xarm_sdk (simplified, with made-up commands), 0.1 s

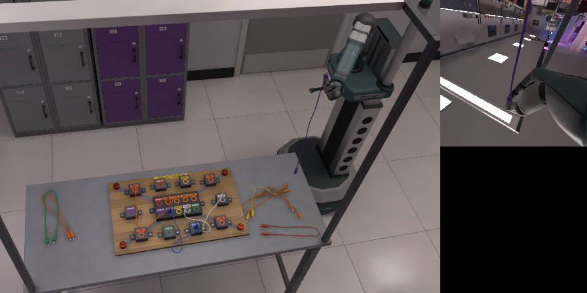R 529 514 684, 51 -5 86, 9 100 0, 1, tips 12 35 124, 16 58 125, 6 45 65. Base. Camera 1335 1668 1846, -22 -60 -77, -97 24 10
arm.set_servo_cartesian([528.7, 513.8, 684.1, 0.1, 31.1, -5.0])
arm.set_gripper_position(12)
arm.move_thumb(12.2, 34.8, 124.1)
arm.move_index(16.0, 57.6, 124.8)
arm.move_middle(6.4, 44.8, 64.6)
base.move(0.0, 0.0, 0.0)

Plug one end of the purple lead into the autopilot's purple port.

arm.set_servo_cartesian([528.4, 514.0, 683.9, 0.1, 31.1, -5.0])
arm.set_gripper_position(0)
arm.move_thumb(13.1, 40.4, 122.6)
arm.move_index(16.8, 52.4, 123.2)
arm.move_middle(6.3, 44.9, 64.9)
